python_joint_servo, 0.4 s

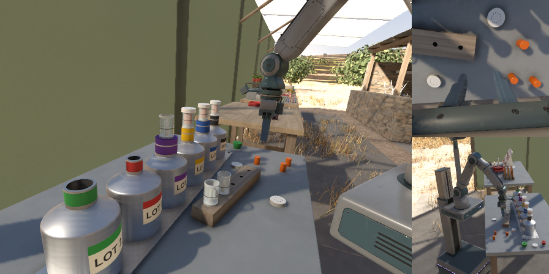R joints 1 26 9 118 -7 37 -23, 492 48 153, 0 0 -100, 59 -81 0, 42. Torso joints 518. Base. Camera 16 622 338, 79 -55 -27, -56 -83 6
arm.servo_j([0.025, 0.447, 0.164, 2.064, -0.125, 0.639, -0.403])
arm.gripper.move(0.042)
torso.move(0.518)
base.move(0.000, 0.000, 0.000)

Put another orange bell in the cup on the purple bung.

arm.servo_j([0.204, 0.545, 0.132, 2.099, -0.153, 0.504, -0.583])
